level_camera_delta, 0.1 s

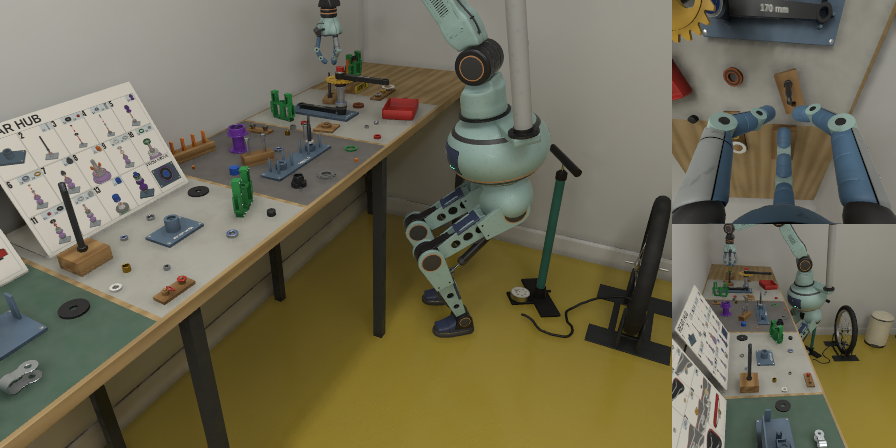R -38 468 2007, 0 100 -1, -54 1 84, 23, tips 0 -20 146, 17 10 146, -17 10 146. Base. Camera 1428, -2 50 87, 100 4 0

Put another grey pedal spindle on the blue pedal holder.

R501505509501500500501t500500500i500500500m501500499 B500500500
